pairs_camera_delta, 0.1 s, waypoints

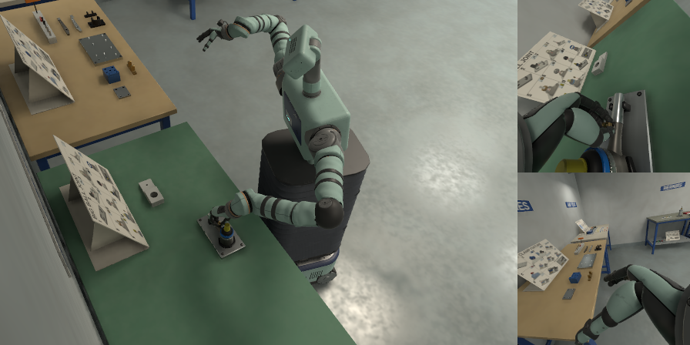R -238 -540 1933, -76 61 20, -32 -63 71, 81, tips 13 -10 103, 18 89 104, 3 90 105. L -139 183 1654, -6 68 74, 96 23 -14, 3, tips 14 -33 103, 20 -50 104, 4 -47 103. Base. Camera 2235, 8 -67 -74

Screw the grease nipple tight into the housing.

R: position x=+0 y=+0 z=+0 rotation rx=+0.0 ry=+0.0 rz=+0.0 | L: position x=-1 y=+0 z=+0 rotation rx=-0.5 ry=+8.0 rz=+10.3 grip=-3 thumb thumb_x=+1 thumb_y=-13 thumb_z=-5 index index_x=-1 index_y=+6 index_z=-2 middle middle_x=+0 middle_y=+4 middle_z=-2 | base forward=+0 left=+0 turn_left=+0.0
